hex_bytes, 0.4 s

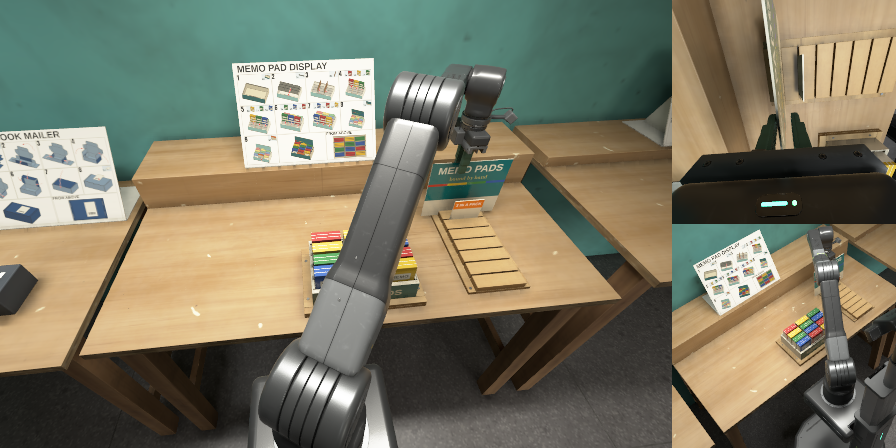R 347 507 751, 0 100 0, 11 0 -99, 20. Base. Head -6 44. Camera 698, 0 70 72, 100 0 0

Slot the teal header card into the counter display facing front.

7FF8097F8800800800FFF800800800800800
